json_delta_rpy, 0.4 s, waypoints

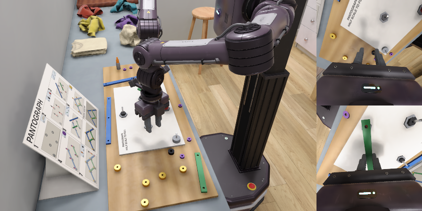R 429 5 865, 0 0 -100, 71 70 0, 18. L 458 263 905, 0 0 -100, -86 -50 0, 33. Base. Camera 540 924 1541, -12 -77 -63, -98 18 -3

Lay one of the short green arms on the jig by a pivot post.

{"right": {"position": {"x": -0.5, "y": -2.4, "z": 0.6}, "rotation": {"roll": 0.0, "pitch": 0.0, "yaw": -0.1}, "grip": 0.00}, "left": {"position": {"x": -0.3, "y": -1.0, "z": 0.1}}, "base": {"forward": -0.2, "left": -0.2, "turn_left": 0.0}}
